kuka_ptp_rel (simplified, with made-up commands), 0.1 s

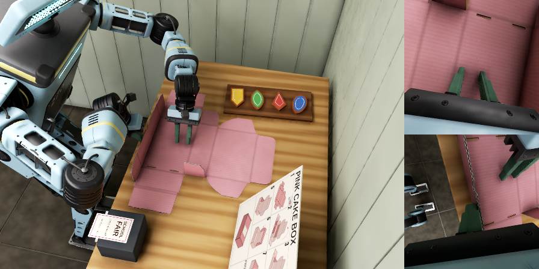R joints 109 30 -101 135 53 -77 17, 367 -45 64, 30 23 -92, 95 0 31, 0. L joints 93 26 -82 93 80 -65 -26, 503 9 18, 1 -43 -90, -100 -1 0, 30. Torso joints 409. Base. Camera 759 -856 1118, -13 63 -77, 98 20 -1

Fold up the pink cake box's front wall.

R: PTP_REL {A1 -0.47, A2 1.53, A3 0.39, A4 -3.05, A5 3.26, A6 4.30, A7 -4.51}
L: GRIP(30.3)
